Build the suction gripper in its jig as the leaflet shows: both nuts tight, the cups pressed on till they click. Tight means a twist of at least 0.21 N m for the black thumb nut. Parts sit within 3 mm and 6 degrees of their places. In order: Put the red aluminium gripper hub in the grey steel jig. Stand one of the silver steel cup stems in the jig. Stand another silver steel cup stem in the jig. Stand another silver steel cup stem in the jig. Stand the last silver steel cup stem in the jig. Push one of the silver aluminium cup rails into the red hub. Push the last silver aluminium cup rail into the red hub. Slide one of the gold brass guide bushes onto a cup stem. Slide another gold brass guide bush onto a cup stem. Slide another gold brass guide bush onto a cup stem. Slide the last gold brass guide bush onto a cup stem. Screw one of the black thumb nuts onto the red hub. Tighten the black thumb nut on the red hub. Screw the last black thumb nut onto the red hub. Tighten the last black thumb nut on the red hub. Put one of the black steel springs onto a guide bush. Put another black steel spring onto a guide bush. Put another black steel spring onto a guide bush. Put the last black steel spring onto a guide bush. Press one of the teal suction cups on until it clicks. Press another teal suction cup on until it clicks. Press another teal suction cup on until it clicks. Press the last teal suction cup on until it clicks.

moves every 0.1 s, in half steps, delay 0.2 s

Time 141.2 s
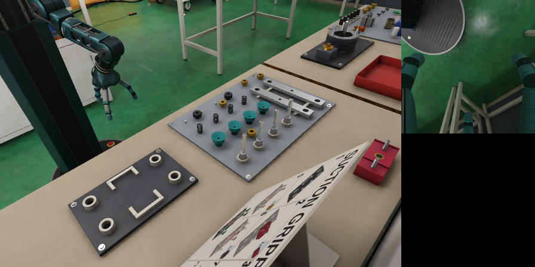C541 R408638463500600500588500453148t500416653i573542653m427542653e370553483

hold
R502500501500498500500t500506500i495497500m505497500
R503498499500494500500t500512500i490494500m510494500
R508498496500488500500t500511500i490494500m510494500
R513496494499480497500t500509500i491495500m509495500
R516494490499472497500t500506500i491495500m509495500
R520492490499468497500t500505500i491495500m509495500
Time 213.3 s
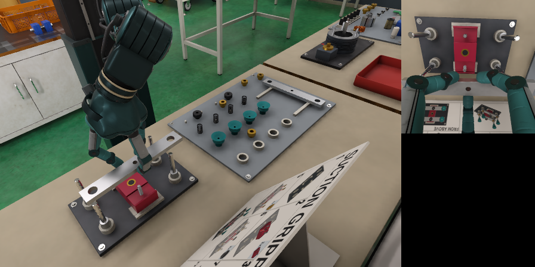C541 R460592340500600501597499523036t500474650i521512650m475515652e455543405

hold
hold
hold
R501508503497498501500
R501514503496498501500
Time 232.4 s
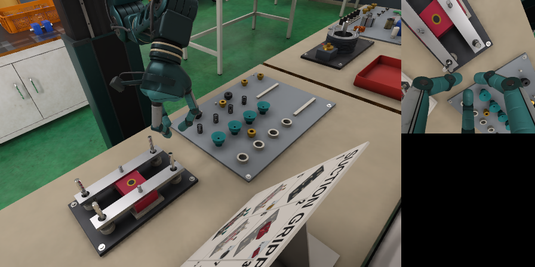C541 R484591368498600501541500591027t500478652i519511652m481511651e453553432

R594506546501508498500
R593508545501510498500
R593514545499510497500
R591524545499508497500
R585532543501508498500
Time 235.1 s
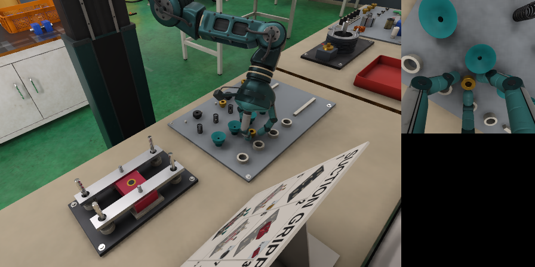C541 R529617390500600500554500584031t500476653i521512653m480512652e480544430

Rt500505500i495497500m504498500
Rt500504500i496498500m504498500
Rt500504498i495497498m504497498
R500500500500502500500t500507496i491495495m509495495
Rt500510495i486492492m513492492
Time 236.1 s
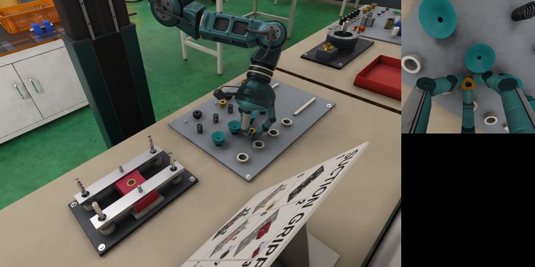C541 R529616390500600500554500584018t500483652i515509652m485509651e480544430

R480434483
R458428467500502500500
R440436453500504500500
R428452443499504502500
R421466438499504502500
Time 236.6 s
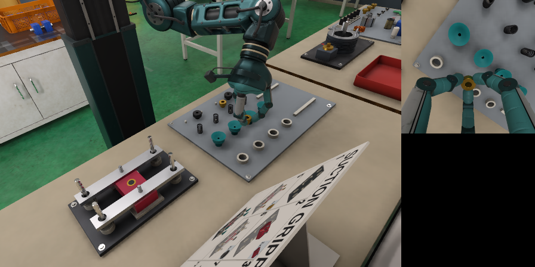C541 R521599384501600500556499583018t500483652i515509652m485509651e473547430

R420476436500504500500
R420484436500504500500
R418490435499504502500
R416492435499504502500
R418492435499504502500
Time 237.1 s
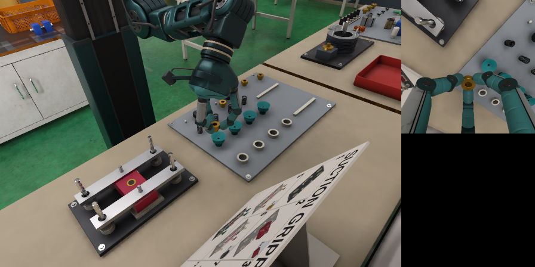C541 R499593366501600500559499581018t500483652i515509652m485509651e463549425

R418492435499504502500
R419492433498506499500
R418494435
R418492435499504502500
R418492435499504502500
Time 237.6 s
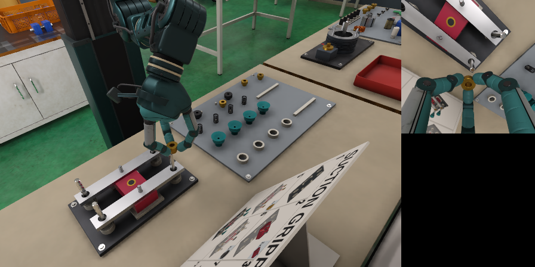C541 R476591348501600501562499578018t500483652i515509652m485509651e456548418

R416494435497506501500
R421496438
R428496443500504500500
R438498450500504500500
R450498460
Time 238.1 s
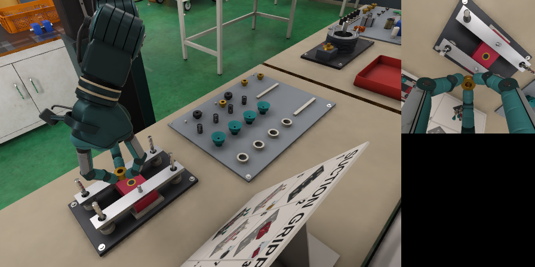C541 R454589330501600501565499576018t500483652i515509652m485509651e450544406

R464502474497502501500
R480504483
R490504492
hold
hold
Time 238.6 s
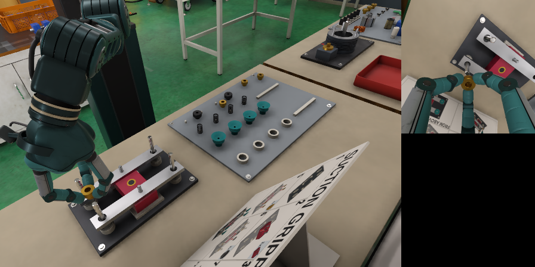C541 R445590323500600500566500575018t500483652i515509652m485509651e447541401

hold
R503508499
R503518499
R503518499
R502514501
R502512501
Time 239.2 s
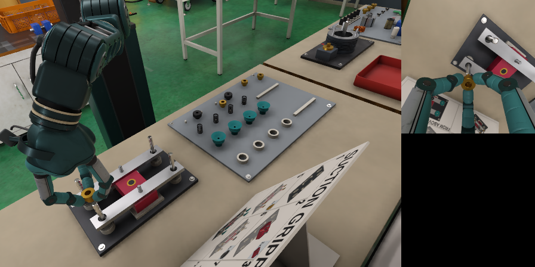C541 R445593323500600500566500575018t500483652i515509652m485509651e447541401

R500514500
R500518500
R500524500
R500532500
R500536500
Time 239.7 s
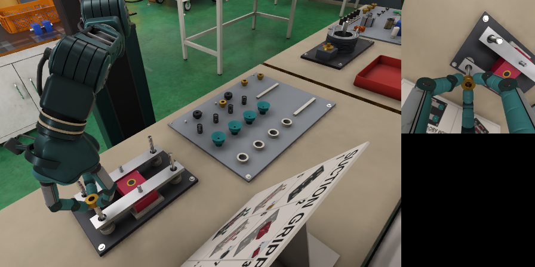C541 R446597323500600500567500575018t500483652i515509652m485509651e447541401

R500534500
R500528500
R500520500
R500514500
R500512500
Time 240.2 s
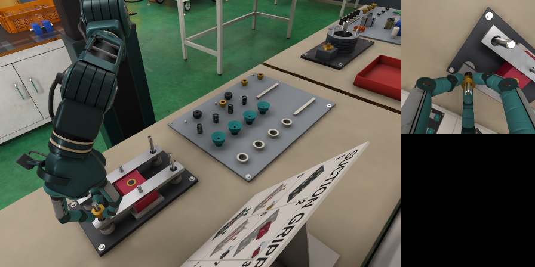C541 R446606323500600500566500575018t500483652i515509652m485509651e447541401

R500510500i487491492m511494494
hold
hold
Ri488492492
Ri488492493
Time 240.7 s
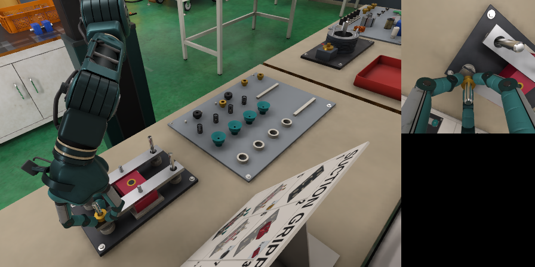C541 R446608323500600500566500575018t500483652i515509652m485509651e447541401

Rt500507497i491494495m509495496
Rt500502499i497498499m503498499
Rt500499500i500500501m499500500
Rt500499500i501500500m499501500
Rt500498500i501501500m499501500
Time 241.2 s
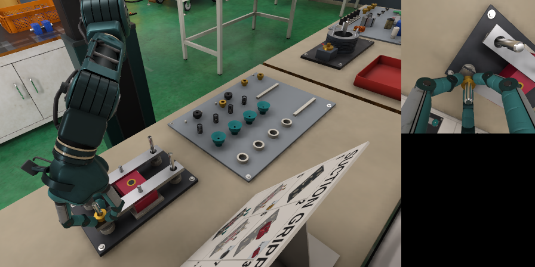C541 R446608323500600500566500575019t500482652i516509652m484509652e447541401

Rt500498500i502501500m498501500
Rt500497500i502501500
hold
Ri502501500
Rt500499500i502501500m499501500
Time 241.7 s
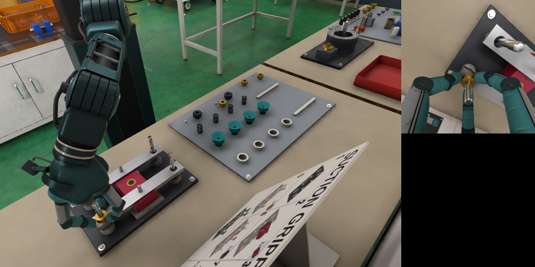C541 R446608323500600500566500575027t500478652i519511652m482511652e447541401

Rt500499500m498501500
Rt500499500
Rt500499500
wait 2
R500490500
R500476500
R500458500
R502440501
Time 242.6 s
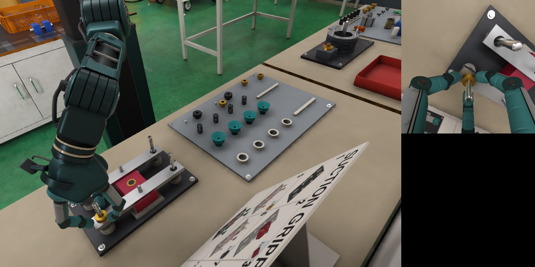C541 R445606323500600500566500575030t500477652i520512652m480512652e447541401

R501428503
R505426510502496501500
R518436529502484501500
R534454551500474500500
R541482566500468500500
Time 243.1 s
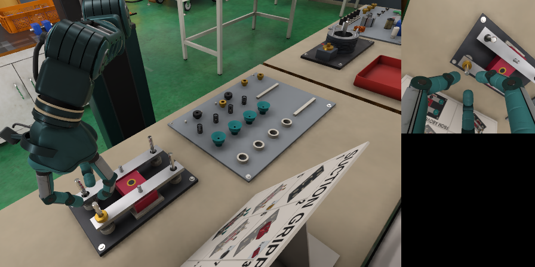C541 R447588326500600500562500578030t500477652i520512652m480512652e447543404

R545504574503464499500
R545514574503462499500
R546516572502462501500
R546516572500464500500
R544516571501464498500
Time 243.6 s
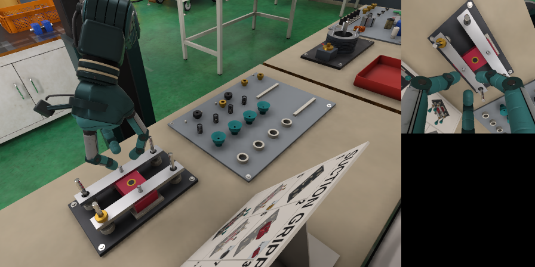C541 R459587345500600500533500594030t500477652i520512652m480512652e448551422

R546516572503464499500
R546514572502464501500
R544514571500464500500
R546516572501464498500
R546516572501464498500
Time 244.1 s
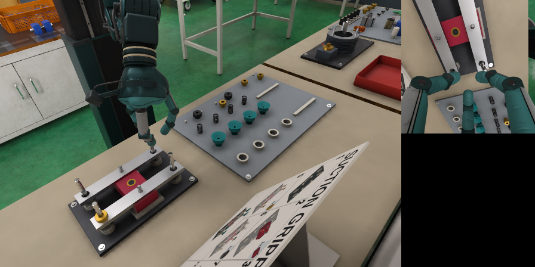C541 R472591365499600500498500600030t500477652i520512652m480512652e444555439

R546514572501462498500
R544514571503462499500
R544514571503464499500
R546514572501464498500
R546516572501464498500
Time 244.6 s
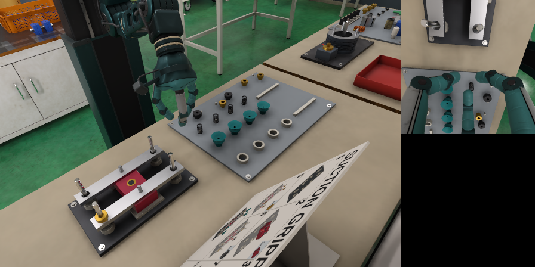C541 R484595385500600500464500593030t500477652i520512652m480512652e438555450

R546516572503464499500
R544514571502464501500
R546514572500464500500
R546514572501464498500
R546516572503464499500
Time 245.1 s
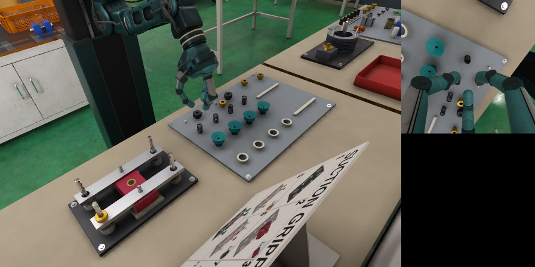C541 R497599405499600499434500575030t500477652i520512652m480512652e431555453

R544516571503464499500
R541516566503466499500
R538518559501470498500
R529526545501476498500
R519532532503484499500
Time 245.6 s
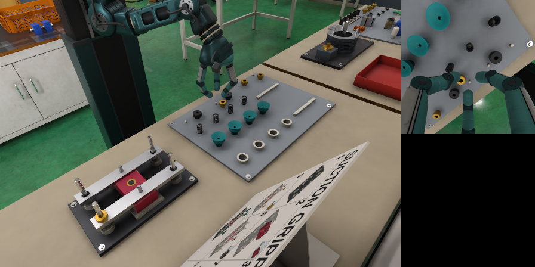C541 R509604424500600499413500549030t500477652i520512652m480512652e430555450

R511528516503492499500
R504520506
R502510501
R500504500500500500500
hold
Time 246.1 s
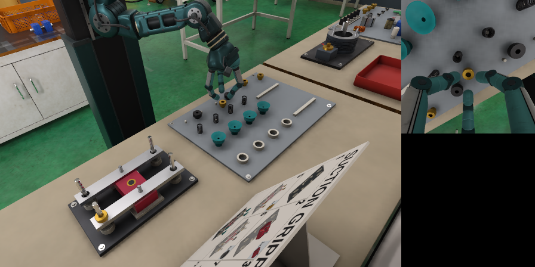C541 R512610429500600500409500542030t500477652i520512652m480512652e431555450

hold
R499508497
R499518497
R499526497
R501528498
R500522500
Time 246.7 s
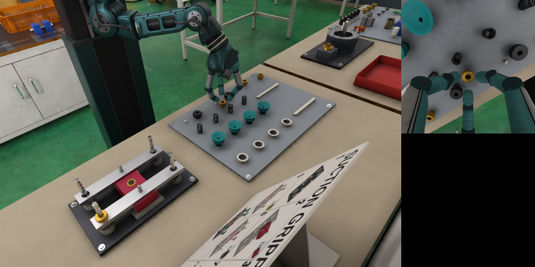C541 R511613428500600500409500542030t500477652i520512652m480512652e431555450

R500514500
hold
R500502500
hold
hold
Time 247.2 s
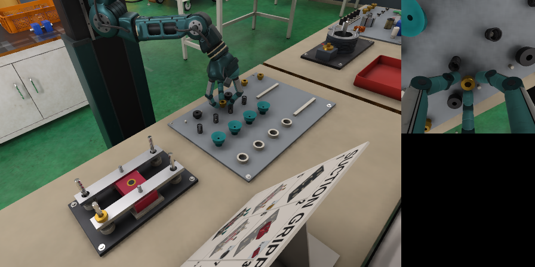C541 R512617428500600500409500542030t500477652i520512652m480512652e431555450

Rt500502500i498499500m502499500
Rt500504500i496498500m504498500
Ri496498500
Rt500504500i496498500m504498500
Rt500504500i497498500m504498500
Rt500501499i497498498m503498498
Rt500504498i492495496m507496496
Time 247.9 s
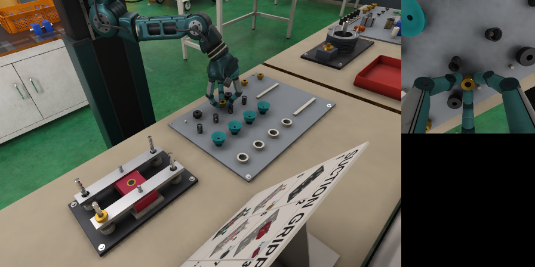C541 R512617428500600500409500542021t500481652i516509653m483510653e431555450

Rt500508496i487493493m512493493
R500498500t500509496
R500488500
R498476499
R498454493500502500500
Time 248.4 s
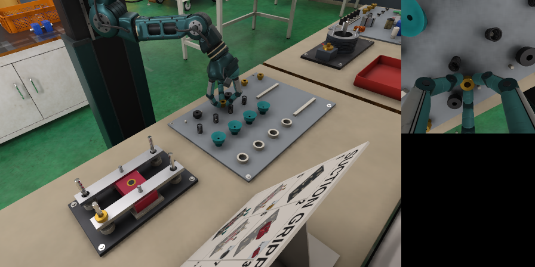C541 R512617428500600500409500542018t500482652i514508652m485509651e431555450

R494436481500508500500
R485434455500518500500
R475442429500526500500
R466458411499532502500
R460476403499536502500
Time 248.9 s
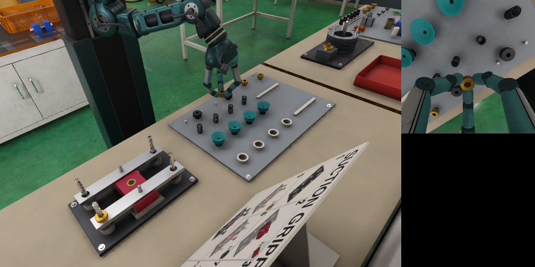C541 R509602421501600500414501551018t500482652i514508652m485509651e432555451

R454484403499538502500
R448484407499538502500
R443484412499538502500
R435486417497538501500
R429484420497538501500
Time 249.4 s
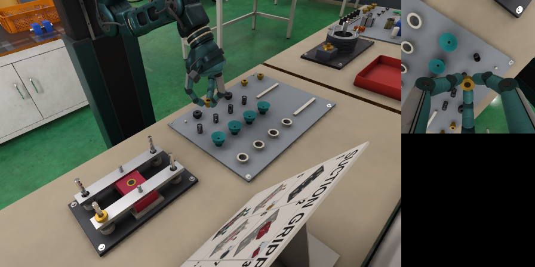C541 R497596395500600501436499577018t500482652i514508652m485509651e438555450

R428484424499538502500
R424486424499538502500
R421486426497538501500
R418486429497538501500
R416486430499538502500
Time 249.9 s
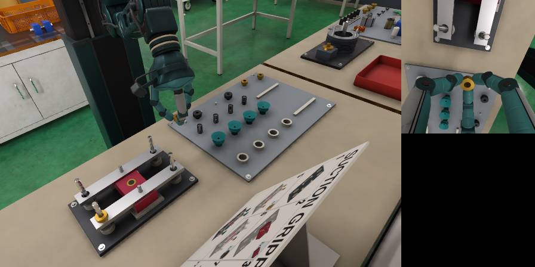C541 R477592374501600501468499595018t500482652i514508652m485509651e441555444

R415484432499538502500
R415484432499538502500t500509496i489493494m510493495
R415488432499538502500i489493494m510493495
R415490432499536502500i489492494m510493495
R420494436499534502500i489492494m510492495
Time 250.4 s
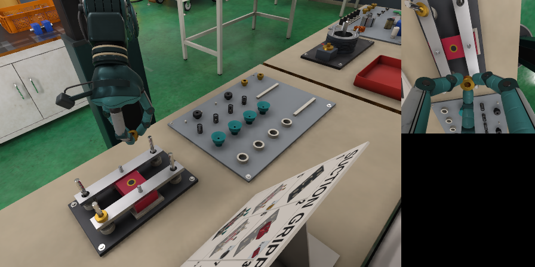C541 R454587355501600500504500600018t500482651i514508652m485509651e442554431

R428498443499532502500i489492494m510492495
R441504455499526502500i489492494m510492494
R456510467499520502500i489492494m510492494
R473514479499512502500i490492494m510492494
R489514490497506501500i490492494m510492495
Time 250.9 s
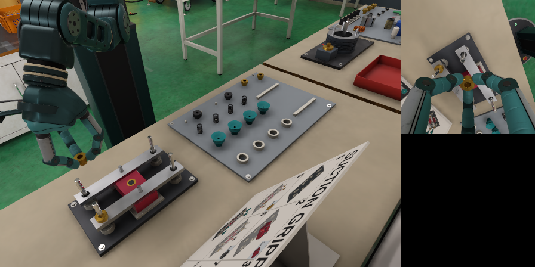C541 R434587340501600501532499595018t500482651i514508652m485509652e439550418

Ri490492494m510492495
Ri490492494m510492495
Ri490492494m510492494
R500500500i490492494m510492494
R500502500i490492494m510492494
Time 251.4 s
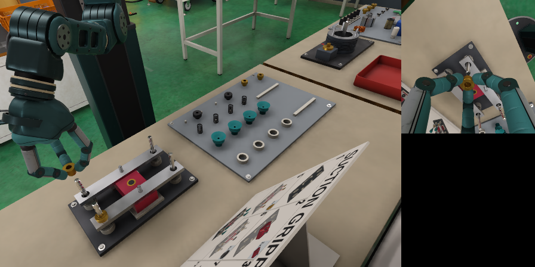C541 R432589338500600500537500593018t500482651i514508652m485509652e439550417

R500512500i490492494m510492494
R501520503i490492494m510492494
R501520503i490492494m510492494
R500514500i490492494m509492494
R500512500i490492494m509492494
